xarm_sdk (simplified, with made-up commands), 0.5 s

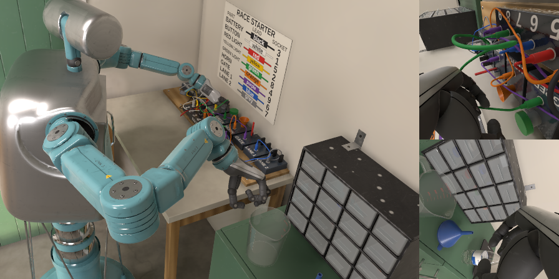R 478 -370 296, 4 -50 -87, 100 9 0, 12, tips 17 28 107, 17 66 108, 7 43 74. L 630 425 125, 79 25 -56, -29 96 1, 12, tips 17 -28 106, 17 -66 108, 6 -43 74. Base. Camera 174 -1029 994, 22 79 -58, 98 -20 9
right.set_servo_cartesian([477.6, -369.9, 296.1, -179.8, 30.1, 95.3])
right.set_gripper_position(106)
right.move_thumb(17.2, 27.8, 106.6)
right.move_index(17.3, 66.5, 107.8)
right.move_middle(6.6, 43.1, 73.7)
left.set_servo_cartesian([629.9, 424.7, 124.7, 179.2, 55.9, -163.7])
left.set_gripper_position(103)
left.move_thumb(17.2, -28.0, 106.4)
left.move_index(17.5, -65.8, 107.7)
left.move_middle(6.2, -43.4, 74.3)
base.move(0.0, 0.0, 0.0)

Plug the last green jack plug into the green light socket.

right.set_servo_cartesian([477.4, -369.9, 296.2, -179.8, 30.1, 95.3])
right.move_thumb(17.1, 27.7, 106.6)
right.move_index(17.1, 67.1, 108.1)
right.move_middle(6.6, 43.1, 73.8)
left.set_servo_cartesian([612.3, 430.4, 125.8, 179.3, 55.9, -163.6])
left.set_gripper_position(105)
left.move_thumb(17.2, -27.5, 106.5)
left.move_index(17.4, -65.5, 107.7)
left.move_middle(6.3, -43.8, 73.8)
